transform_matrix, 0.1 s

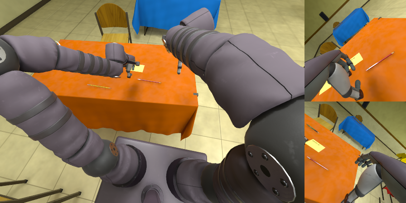R 533 -27 275, 0 0 -100, 100 0 0, 114, tips 15 -24 137, 21 109 141, 4 109 141, -13 110 136, -28 111 118. L 556 242 121, -1 0 -100, -100 0 1, 17, tips 15 -18 122, 15 -65 123, 7 -35 80, -9 -32 70, -22 -32 63. Camera 38 14 696, 51 10 -86, 19 -98 0
right matrix: 0.000 1.000 0.000 0.533 1.000 0.000 -0.002 -0.027 -0.002 0.000 -1.000 0.275; gripper: 0.114; thumb: 0.015 -0.024 0.137; index: 0.021 0.109 0.141; middle: 0.004 0.109 0.141; ring: -0.013 0.110 0.136; little: -0.028 0.111 0.118
left matrix: -0.001 -1.000 -0.011 0.556 -1.000 0.001 0.005 0.242 -0.005 0.011 -1.000 0.121; gripper: 0.017; thumb: 0.015 -0.018 0.122; index: 0.015 -0.065 0.123; middle: 0.007 -0.035 0.080; ring: -0.009 -0.032 0.070; little: -0.022 -0.032 0.063

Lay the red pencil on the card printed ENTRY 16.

right matrix: 0.000 1.000 0.000 0.533 1.000 0.000 -0.001 -0.026 -0.001 0.000 -1.000 0.275
left matrix: 0.000 -1.000 -0.001 0.585 -1.000 0.000 0.001 0.194 -0.001 0.001 -1.000 0.088; index: 0.015 -0.066 0.123; little: -0.022 -0.031 0.062
